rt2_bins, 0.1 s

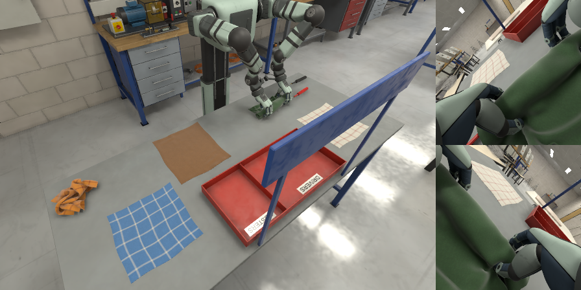R 409 -24 16, -1 10 -100, 99 14 0, 25, tips 12 19 105, 18 56 105, 3 57 105, -11 51 102. L 385 129 14, 1 -11 -99, -99 -13 0, 33, tips 12 -17 104, 17 -63 105, 3 -62 105, -11 -57 102. Base. Camera 1059 -794 770, -57 39 -72, 58 82 -1

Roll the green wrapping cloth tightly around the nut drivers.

0 128 128 128 128 128 128 186 128 128 128 128 128 128 128 128 128 128 128 128 128 128 128 128 128 128 155 128 128 128 128 128 128 128 128 128 128 128 128 128 128 128
